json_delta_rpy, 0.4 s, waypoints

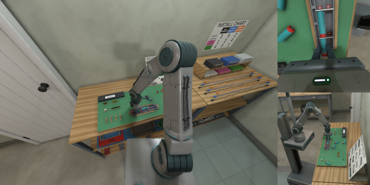R 407 162 44, 0 0 -100, -97 -25 0, 22. Base. Camera 2 149 721, 66 -1 -75, -2 -100 0

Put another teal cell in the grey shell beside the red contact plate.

{"arm": {"position": {"x": 0.0, "y": -0.5, "z": 2.8}}}
